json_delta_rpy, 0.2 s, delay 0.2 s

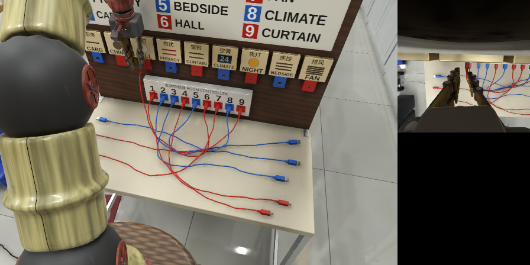R 750 187 254, 12 0 -99, 0 -100 0, 20. Camera -42 -175 820, 66 12 -74, 17 -99 -1

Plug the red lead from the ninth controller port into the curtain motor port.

{"arm": {"position": {"x": -20.3, "y": 16.2, "z": -4.4}, "rotation": {"roll": -0.2, "pitch": 0.3, "yaw": 7.6}}}
